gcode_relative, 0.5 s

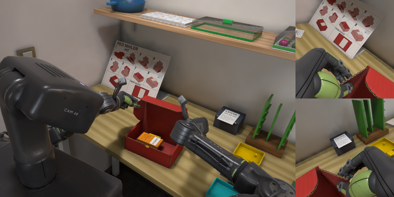R 601 -123 170, 62 54 -57, 67 -74 1, 0, tips 15 37 124, 24 51 126, 6 50 125, -10 41 57, -22 41 52. L 602 121 171, 63 -53 -56, -65 -76 -1, 0, tips 15 -37 124, 24 -53 125, 6 -50 125, -10 -41 58, -21 -40 53. Base. Camera -166 -315 715, 77 39 -50, 48 -88 6

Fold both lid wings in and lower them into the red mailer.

T1 G91 G1 X-3.6 Y23.9 Z0.8 A0.3 B-0.4 C-10.3 S0.0
T1 M100 (middle) 0.9 0.9 -0.3
T1 M100 (ring) -0.6 2.1 -0.7
T1 M100 (little) -0.3 1.0 -0.8
T2 G91 G1 X-3.2 Y-24.0 Z0.5 A-0.4 B0.1 C10.2 S0.5
T2 M100 (middle) -0.2 -0.7 1.2
T2 M100 (ring) -0.9 -0.8 -0.6
T2 M100 (little) -0.2 -0.3 -1.1
